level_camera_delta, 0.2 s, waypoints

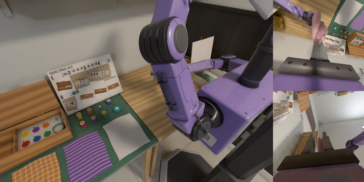R 95 467 658, -87 -17 -45, 46 0 -89, 28. L 148 163 618, -20 95 24, -77 0 -64, 3. Base. Camera 717, -1 67 74, 100 2 0

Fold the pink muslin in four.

R503500500500500500497 L500500500500500500501 B500500500
